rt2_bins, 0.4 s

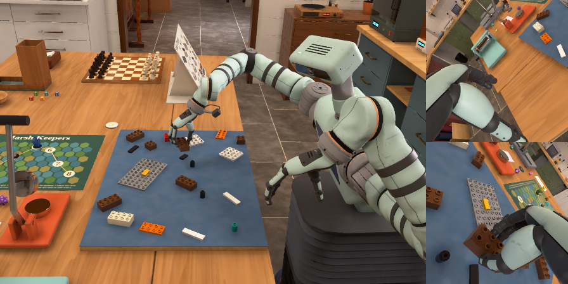R 602 -142 100, -1 0 -100, 95 31 -1, 26, tips 13 19 104, 19 57 105, 5 57 105. L 369 422 303, 0 0 -100, -100 0 0, 81, tips 13 10 103, 18 -89 104, 3 -90 105. Base. Camera 566 1036 775, -5 -87 -50, -100 4 3

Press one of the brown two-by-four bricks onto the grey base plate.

0 152 145 126 127 128 74 221 128 128 128 128 128 128 128 128 128 128 128 128 128 128 128 0 128 128 128 128 128 128 128 128 128 128 128 128
